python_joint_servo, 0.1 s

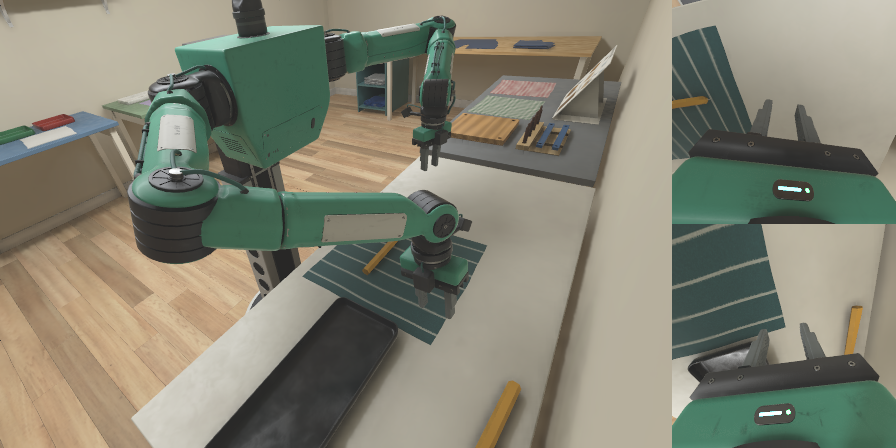R joints 87 36 -105 93 -102 69 -26, 647 -179 88, 15 0 -99, 99 -6 15, 46. L joints 93 63 -108 131 81 -77 50, 422 266 140, 0 -1 -100, 33 94 -1, 34. Torso joints 717. Base. Camera 785 -597 618, -53 60 -60, 79 61 -10
right.servo_j([1.520, 0.622, -1.840, 1.618, -1.774, 1.196, -0.458])
right.gripper.move(0.046)
left.servo_j([1.630, 1.094, -1.889, 2.288, 1.411, -1.346, 0.874])
left.gripper.move(0.034)
torso.move(0.717)
base.move(0.000, 0.000, 0.000)

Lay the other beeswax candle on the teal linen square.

right.servo_j([1.518, 0.619, -1.838, 1.474, -1.754, 1.158, -0.584])
right.gripper.move(0.050)
left.servo_j([1.624, 1.093, -1.892, 2.286, 1.404, -1.341, 0.875])
torso.move(0.720)
